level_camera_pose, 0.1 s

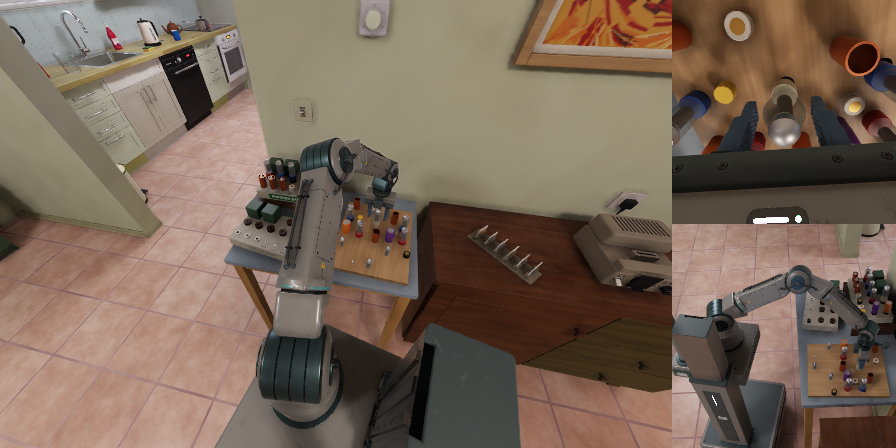R 168 697 696, 0 100 0, 93 0 -36, 53. Base. Head -67 47. Camera 772, 0 73 68, 100 0 0
R542674424500600500593500464053 B500500500 E500500

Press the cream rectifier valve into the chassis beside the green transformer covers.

R542674424500600500593500464013
